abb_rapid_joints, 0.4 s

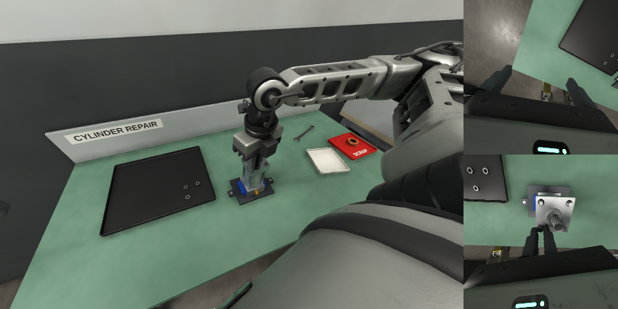R joints 104 70 -103 136 -87 87 -118, 307 -245 155, 0 0 -100, 5 -100 0, 12. L joints -32 133 36 112 123 -75 42, 395 257 253, 0 0 -100, 0 -100 0, 110. Torso joints 451. Base. Head -33 45. Camera 108 -44 477, 59 -39 -71, -54 -84 0
T_ROB_R: MoveAbsJ [104.3,70.4,-103.3,135.7,-86.5,86.6,-118.2], vmax, fine, tool0;
T_ROB_R: g_MoveTo 12.0;
T_ROB_L: MoveAbsJ [-31.6,133.0,36.3,111.5,122.7,-74.8,41.9], vmax, fine, tool0;
T_ROB_L: g_MoveTo 110.0;
Set_torso [450.9];
Set_base [0.0,0.0,0.0];
Set_head [-33.0,44.9];

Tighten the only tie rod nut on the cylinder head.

T_ROB_R: MoveAbsJ [105.0,69.7,-104.5,135.4,-86.5,86.0,-99.1], vmax, fine, tool0;
T_ROB_R: g_MoveTo 0.0;
T_ROB_L: MoveAbsJ [-31.7,133.0,36.3,111.5,122.6,-74.6,41.9], vmax, fine, tool0;
Set_torso [451.9];
Set_head [-32.9,44.9];
